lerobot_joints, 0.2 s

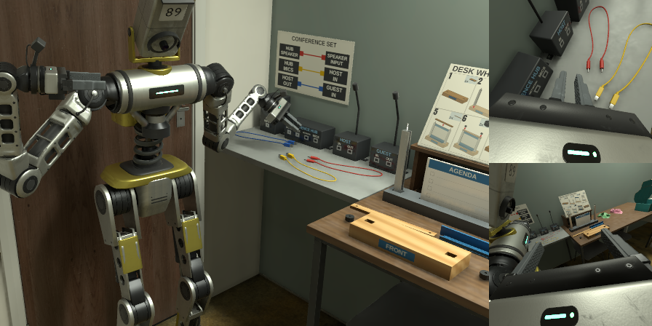R joints 20 47 49 124 -45 91 -15, 265 -276 454, 30 95 -7, 95 -30 4, 110. L joints -25 14 114 99 66 -89 -81, -25 672 115, 60 54 -60, 35 -84 -41, 17. Torso joints 462. Base. Camera 1496 -778 737, -74 58 -35, 61 80 3
{"right_j1.pos": 20.0, "right_j2.pos": 47.5, "right_j3.pos": 48.7, "right_j4.pos": 123.7, "right_j5.pos": -44.6, "right_j6.pos": 90.6, "right_j7.pos": -15.3, "right_grip.pos": 100, "left_j1.pos": -25.2, "left_j2.pos": 13.9, "left_j3.pos": 114.3, "left_j4.pos": 98.5, "left_j5.pos": 65.6, "left_j6.pos": -88.7, "left_j7.pos": -81.1, "left_grip.pos": 16, "t1.pos": 461.9, "forward.pos": 0.0, "left.pos": 0.0, "turn_left.pos": 0.0}

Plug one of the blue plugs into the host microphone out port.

{"right_j1.pos": 20.0, "right_j2.pos": 47.5, "right_j3.pos": 48.7, "right_j4.pos": 123.7, "right_j5.pos": -44.6, "right_j6.pos": 90.6, "right_j7.pos": -15.3, "right_grip.pos": 100, "left_j1.pos": -29.8, "left_j2.pos": 16.7, "left_j3.pos": 115.3, "left_j4.pos": 90.5, "left_j5.pos": 61.0, "left_j6.pos": -85.9, "left_j7.pos": -81.0, "left_grip.pos": 16, "t1.pos": 461.7, "forward.pos": 0.0, "left.pos": 0.0, "turn_left.pos": 0.0}
